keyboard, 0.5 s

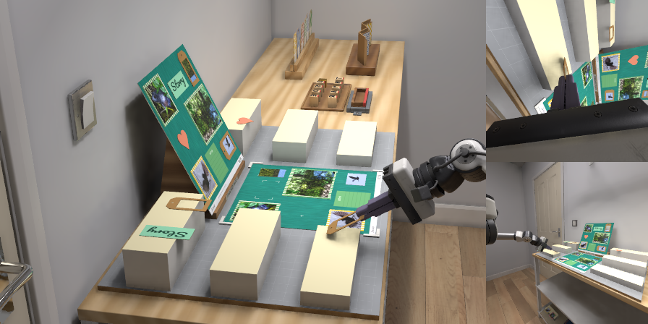R 211 654 1212, -82 55 18, -53 -84 12, 0. Base. Camera 746, -1 41 91, 100 3 0

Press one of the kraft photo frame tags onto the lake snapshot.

> a45 r10 w96 k2 l7
